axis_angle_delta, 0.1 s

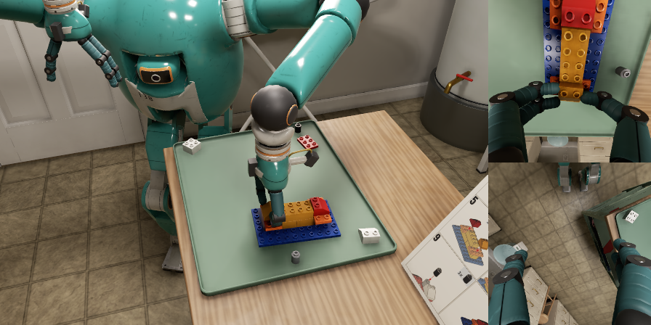R 363 -80 210, 0 0 -100, 0 100 0, 126, tips 0 -75 146, 12 74 147, -12 74 147. L 560 348 51, -1 -2 -100, 95 32 -2, 26, tips 0 23 129, 12 -20 131, -12 -20 131. Base. Camera 1135 403 658, -75 -14 -64, -15 99 -3

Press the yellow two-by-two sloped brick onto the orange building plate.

right position: 0.0 0.0 0.0
left position: -0.1 0.1 -0.4; rotation: -0.45 0.68 0.58 0.9; gripper: 1.1; thumb: 0.0 -1.5 -0.7; index: 0.0 1.3 -0.5; middle: 0.0 1.2 -0.6
base: 0.0 0.0 0.0
